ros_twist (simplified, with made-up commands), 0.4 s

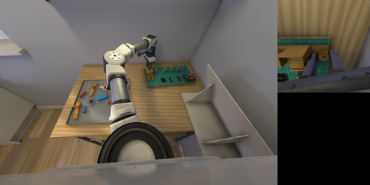R 882 -126 44, 1 0 -100, 95 30 1, 33. Base. Head -3 54. Camera 243 -4 571, 58 -3 -81, -6 -100 0

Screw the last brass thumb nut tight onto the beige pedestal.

twist: {linear: {x: 0.000, y: 0.000, z: 0.000}, angular: {x: 0.00, y: 0.00, z: 0.00}}
gripper: {position: 0.000}
cmd_vel: {linear: {x: 0.000, y: 0.000}, angular: {z: 0.000}}
head: {pan: 0.00, tilt: 0.00}
